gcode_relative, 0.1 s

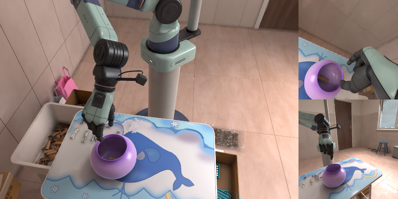R 504 323 204, 0 0 -100, 84 55 0, 29, tips 15 16 125, 15 78 126, 6 44 74, -10 40 66, -22 39 59. Camera 649 739 802, -40 -54 -74, -81 59 1

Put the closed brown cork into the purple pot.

G91 G1 X0.4 Y-0.3 Z0.6 A0.0 B0.0 C0.0 S29.3
